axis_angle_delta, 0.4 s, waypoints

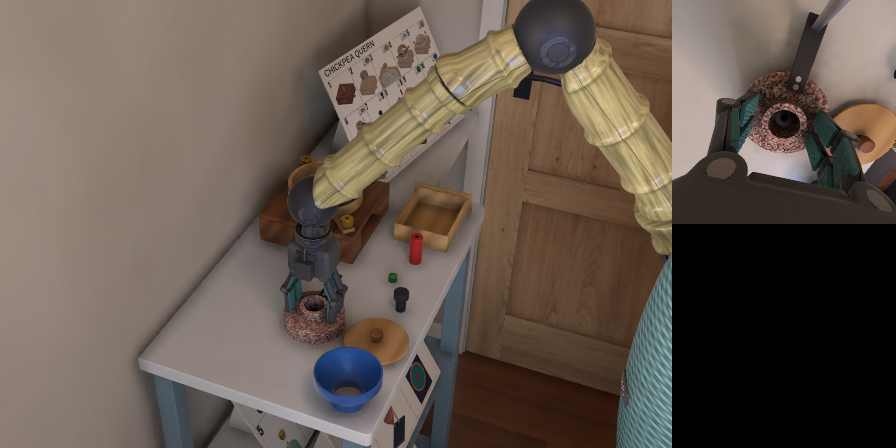R 738 -153 48, 0 0 -100, -97 24 0, 71. Camera 504 1055 1158, 13 -79 -60, -99 -16 0

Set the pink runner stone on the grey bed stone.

position: 0.0 0.0 0.0; gripper: 3.1
